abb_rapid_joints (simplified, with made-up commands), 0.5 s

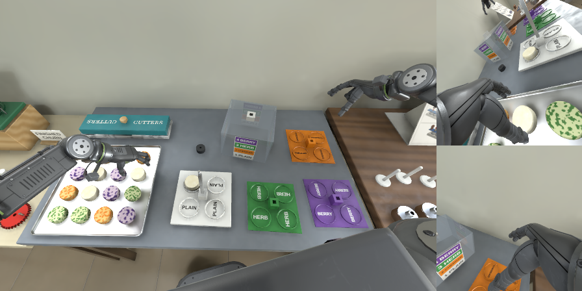R joints 51 91 -63 86 114 -36 9, 502 -508 238, 14 45 -88, 95 -30 0, 81, tips 13 -11 103, 20 89 104, 5 90 105, -8 33 56, -18 33 50. L joints 52 47 -71 83 96 -50 -53, 524 183 65, 0 0 -100, -29 96 0, 74, tips 13 4 104, 20 -83 106, 5 -82 105, -8 -34 55, -18 -33 50. Torso joints 833. Base. Camera 125 -19 654, 58 -14 -80, -24 -97 0
T_ROB_R: MoveAbsJ [51.1,90.6,-63.1,86.3,113.9,-36.4,9.4], v10, fine, tool0;
T_ROB_R: g_MoveTo 80.6;
T_ROB_R: Set_thumb [12.7,-10.6,103.2];
T_ROB_R: Set_index [19.7,88.9,104.3];
T_ROB_R: Set_middle [5.3,89.6,105.3];
T_ROB_R: Set_ring [-8.5,33.5,55.8];
T_ROB_R: Set_little [-17.6,32.8,50.1];
T_ROB_L: MoveAbsJ [52.2,47.1,-71.5,82.6,95.7,-50.1,-52.7], v10, fine, tool0;
T_ROB_L: g_MoveTo 74.2;
T_ROB_L: Set_thumb [12.7,4.3,104.3];
T_ROB_L: Set_index [19.8,-82.6,105.6];
T_ROB_L: Set_middle [5.2,-82.4,105.3];
T_ROB_L: Set_ring [-8.1,-33.8,55.4];
T_ROB_L: Set_little [-17.6,-33.1,50.0];
Set_torso [832.8];
Set_base [0.0,0.0,0.0];

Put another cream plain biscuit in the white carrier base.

T_ROB_R: Set_thumb [12.5,-10.3,103.3];
T_ROB_R: Set_index [19.8,89.0,104.3];
T_ROB_R: Set_ring [-8.6,33.8,55.2];
T_ROB_R: Set_little [-17.3,32.8,50.1];
T_ROB_L: MoveAbsJ [50.5,45.1,-70.8,77.5,98.0,-50.5,-59.5], v50, fine, tool0;
T_ROB_L: g_MoveTo 73.0;
T_ROB_L: Set_thumb [12.7,2.3,104.3];
T_ROB_L: Set_index [19.7,-82.7,105.6];
T_ROB_L: Set_middle [5.2,-81.4,105.3];
T_ROB_L: Set_little [-17.7,-33.1,49.8];
